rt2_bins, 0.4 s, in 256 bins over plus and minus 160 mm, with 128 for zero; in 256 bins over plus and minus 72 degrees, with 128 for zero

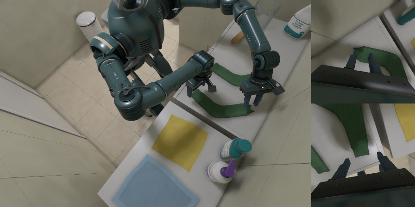R 416 -61 214, 0 0 -100, -21 -98 -1, 81. L 651 10 213, 29 -29 -91, -72 -69 0, 33. Base. Camera 543 -416 878, -33 25 -91, 78 61 -12

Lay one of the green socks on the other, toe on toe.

0 129 128 117 128 128 127 67 128 123 117 128 128 128 179 128 128 128
